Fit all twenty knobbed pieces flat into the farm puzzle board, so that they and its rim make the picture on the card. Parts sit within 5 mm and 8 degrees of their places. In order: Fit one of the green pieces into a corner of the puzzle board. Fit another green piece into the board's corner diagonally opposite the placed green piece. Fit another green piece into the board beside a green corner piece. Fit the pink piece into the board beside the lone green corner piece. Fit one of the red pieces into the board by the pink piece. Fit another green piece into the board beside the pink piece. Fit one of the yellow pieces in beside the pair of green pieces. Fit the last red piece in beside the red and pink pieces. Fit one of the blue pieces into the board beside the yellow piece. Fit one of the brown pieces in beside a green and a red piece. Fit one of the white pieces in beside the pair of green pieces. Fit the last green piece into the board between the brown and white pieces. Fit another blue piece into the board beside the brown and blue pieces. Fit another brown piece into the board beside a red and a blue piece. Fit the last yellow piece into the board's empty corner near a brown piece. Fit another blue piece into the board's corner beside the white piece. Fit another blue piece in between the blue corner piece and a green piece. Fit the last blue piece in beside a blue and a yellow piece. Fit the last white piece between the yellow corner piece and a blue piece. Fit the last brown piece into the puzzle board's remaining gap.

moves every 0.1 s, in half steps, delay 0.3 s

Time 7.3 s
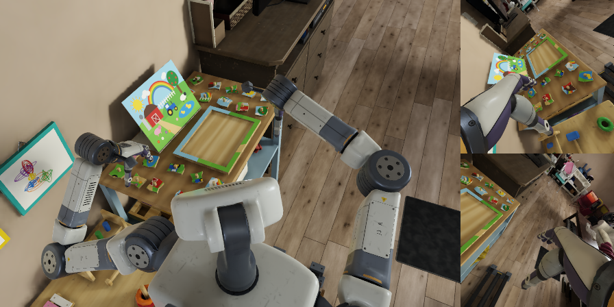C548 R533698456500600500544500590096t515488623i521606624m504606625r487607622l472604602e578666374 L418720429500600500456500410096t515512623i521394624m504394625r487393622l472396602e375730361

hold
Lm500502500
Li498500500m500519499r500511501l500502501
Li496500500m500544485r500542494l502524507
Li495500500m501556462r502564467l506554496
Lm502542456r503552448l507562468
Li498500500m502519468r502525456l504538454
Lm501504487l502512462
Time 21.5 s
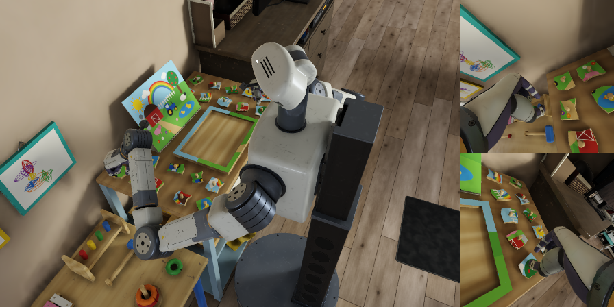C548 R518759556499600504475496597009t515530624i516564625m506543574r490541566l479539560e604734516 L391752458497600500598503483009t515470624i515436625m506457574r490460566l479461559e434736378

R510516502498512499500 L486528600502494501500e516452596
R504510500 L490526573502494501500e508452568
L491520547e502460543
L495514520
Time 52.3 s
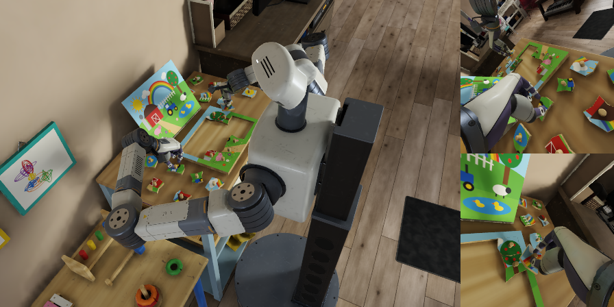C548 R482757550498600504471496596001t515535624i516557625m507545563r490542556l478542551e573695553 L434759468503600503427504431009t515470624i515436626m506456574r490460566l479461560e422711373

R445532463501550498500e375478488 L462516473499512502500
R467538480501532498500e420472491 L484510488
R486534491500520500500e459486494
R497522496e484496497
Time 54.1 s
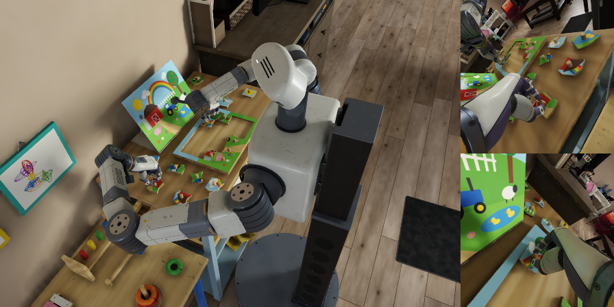C548 R463768537501600504528496596001t516535624i516557625m507545563r490543556l478542551e527707550 L416770457503600502418504443003t515467624i516441626m506457574r490460566l479461560e423714371

R499502502t500497500i499504500 Lt500494498i501507497m500499498r500499498l500499498
R499498502 L500498500500498500500t501488496i502509496m500500497r500500497l501500497
R499482502500494500500 L502482501500492500500i501509496m500500497l501500497
R499464506500484500500i499503500m500500502r500499502l500499501 L507462503500482500500t501488497i501510497m500500497r500500497l501499497
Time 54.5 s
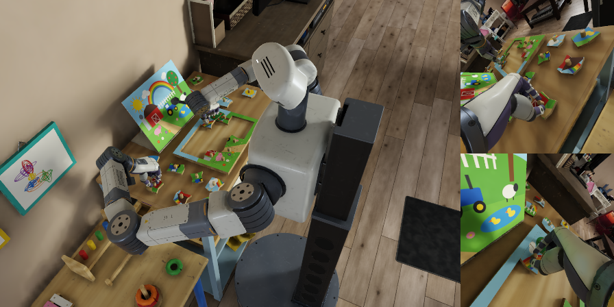C548 R463768538501600504528496596003t515533624i516558625m507545563r490543556l478542551e527707550 L416771457503600502418504443002t515467624i516443626m506457574r490460566l479461560e423714371

R499454522500470500500t500499500i500502500m500500504r500500504l500500503 L520446514500468500500t501489497m500500497r500500497l501499497
R497456539500458500500i500502500m500499505r500499504l500499503 L537444529500452500500m500500497r500500497e493474463
R495472566500450500500m500499508r500497504l501497504 L560454546500440500500t501490497i502511496m500500497r500500497l500500498
R493488585500444500500r500497504l501498504 L579464562500434500500
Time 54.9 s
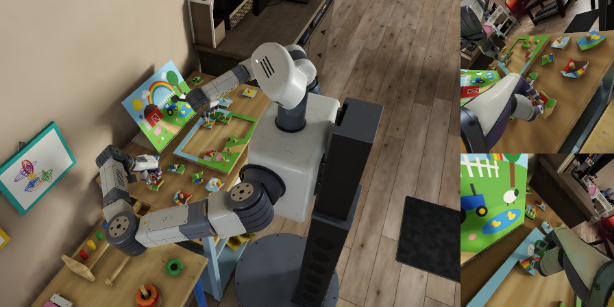C548 R463763540501600504519496598007t515532624i515563625m507545565r490542558l478541552e530704551 L417765458503600503425504434001t515465624i516443626m506456570r490460562l479460556e422713367

R491498598500442500500t500499500m500500505r500498504 L593480570500432500500m500500497r500499497l500500498
R491500604500440500500r500500502e577468510 L598490573501432498500
R490500606499442502500m500500502r500500502l500500502e570472507 L598498573501434498500m500500497r500499498l500499498e502508552
R490500601499444502500 L595498571503434499500e509524570
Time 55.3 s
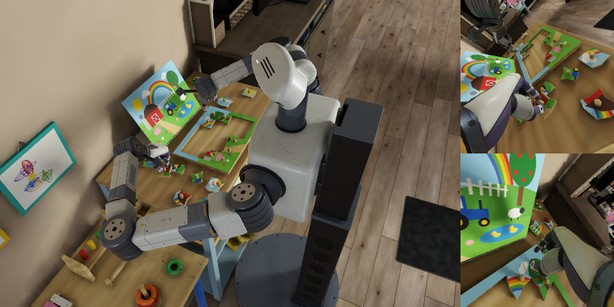C548 R461759554500600504483496598008t515531624i515564625m507544572r490539563l479539557e543698555 L431758468501600503458503409001t515465624i516443625m506456567r490460559l479460553e421708365

R490504595499446502500r500500502 L596500574502432501500m500499498r499499499
R491508589499448502500r500501501 L599500576502430501500
R494514573501458503500 L598500577500428500500
R497518554501470503500 L594500573500428500500m500500499r500499499l500499499
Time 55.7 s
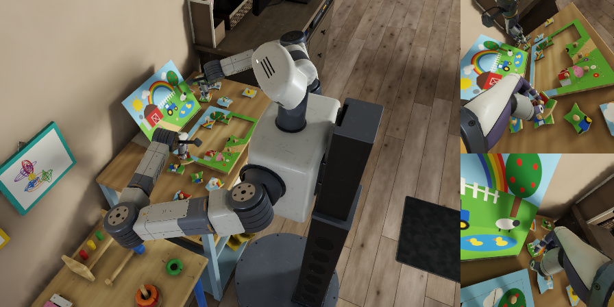C548 R459759571499600503452497588008t515530624i515564625m507544574r490539565l478539559e553694556 L447757480500600503494503400001t515465624i516443625m506456564r490459557l478459552e421709373

R497516530502482501500 L580508564500434500500
R498508513500492500500 L568522552502442501500
L546536535499456502500e557526576
L526542519499472502500
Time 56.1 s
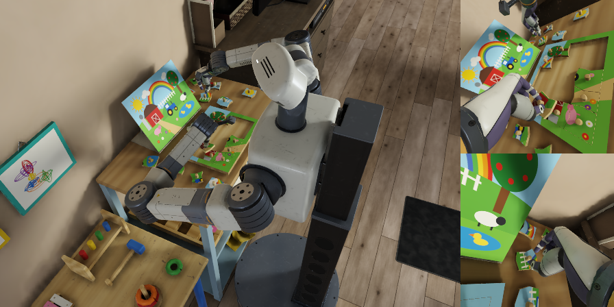C548 R458762584497600503431496572008t515530624i515564625m507544574r490540566l478539559e557694555 L466757495499600503539504408001t515465624i516443625m506455563r490458556l478458551e429718397

L509532509499486502500
L504516502500494500500
L500504500
hold
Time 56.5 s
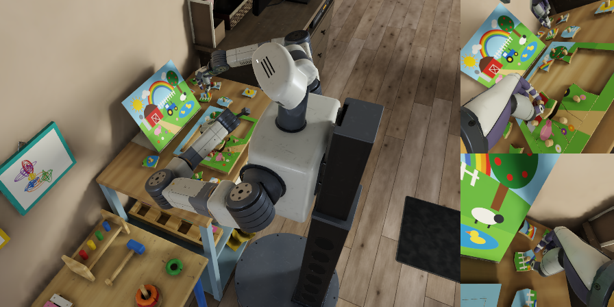C548 R458762585497600503430496571008t515530624i515564625m507544574r490540566l478539559e557694555 L474764501497600503563504422001t515465624i516443625m506455563r490458556l478458551e441724413

hold
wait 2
R500514500 L499504502500498500500
R503526499t500502500i500497500 L499508502500496500500
R503538499i500497499m499500499 L499514502
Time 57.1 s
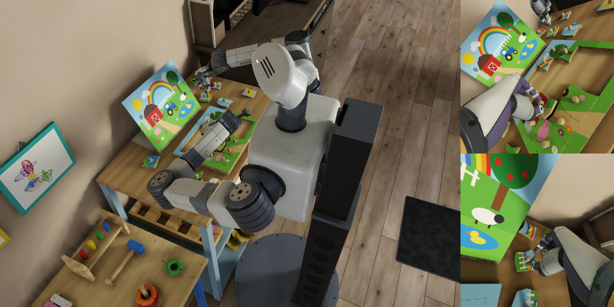C548 R458762585497600503430496571008t515530624i515564625m507544574r490540566l478539559e557694555 L474765501497600503563504423001t515465624i516443625m506455563r490458556l478458551e441725413

R502536501t500503500i500497500m499500500 L500516500
R500528500t500503501i500497501 L501516498
R500516500i500498501 L504512495t501492497i501508497
Rt500503500i501495500 Lt500497499i500503499
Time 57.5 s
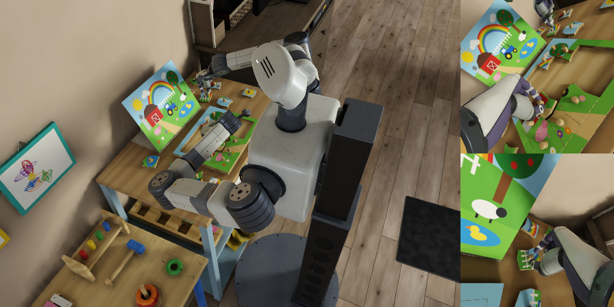C548 R458768585497600503430496571005t515532624i516561625m506544574r490540566l478539559e556696555 L474767502497600503564504424001t515465624i516443625m506455563r490458556l478458551e442726413

Rt500505500i501493500 L504504497t500501500i500499500
Rt500504500i500498500 L500502500t500503500i500497500
R498498499500498500500t500505499i500495498 L500498500t500504500i500496500
R501484498500492500500t501509497i502491496m501500497r500500497l500500498 L496482498500494500500
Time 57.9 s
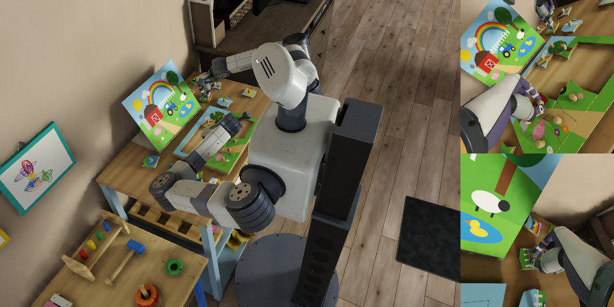C548 R458770585497600503430496571002t515534625i516558626m506544574r490540566l478539559e556697555 L474768501497600503564504424003t515466624i516442626m506455563r490458556l478458551e442727413

R504464495500484500500t501512496i502487495l501500497 L493464497500486500500t500501500i499496500m500500502r500501502l500501501
R515448483500470500500t501512496m500500497r500500497 L476452484500474500500m500500504r500501504l500502504
R528446464500458500500t501513496i502487496m500500497r500500497l501501497 L456454472500464500500m500501504l501503504e486480498
R542454440500446500500m500500497r500500497 L427470454500454500500t500501500m500501507r500501507l501501505e468466483
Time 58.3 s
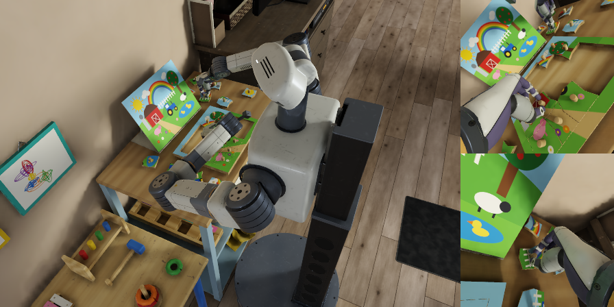C548 R458767584497600503426496567000t515535625i516557626m506544572r490540564l479539558e557696555 L474766501497600503567504426008t515470624i516438625m506455563r490458556l478458551e442726413

R554464419500440500500m500500497l500501498 L406488442500448500500r500501505e460470463
R560480402497436501500i502487495m500500497r500500497l500500498 L388498432498444499500m500499504r500501505l500500502e460486448
R559492393497434501500 L383502429498446499500m500500502r500500502l500500502
R552500390498434499500m500500497r500501497l500501498 L390504433499450502500m500500502r500500502
